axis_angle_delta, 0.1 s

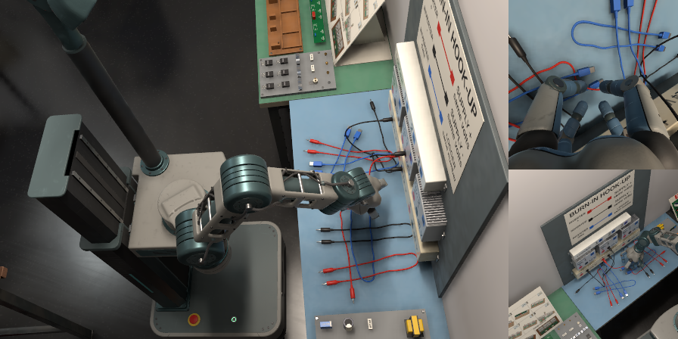R 548 36 68, 12 34 -93, 88 40 26, 36, tips 0 -28 158, 28 0 157, 0 28 157, -28 0 157. Base. Camera 469 -580 1377, -15 48 -87, 99 3 -16

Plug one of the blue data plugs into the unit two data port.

position: -0.8 -0.1 -0.9; rotation: -0.14 0.14 0.98 2.5; gripper: 3.6; thumb: 0.0 -0.1 0.0; index: -0.1 0.0 0.0; middle: 0.0 0.0 0.0; ring: 0.0 0.0 0.0
base: 0.0 0.0 0.0
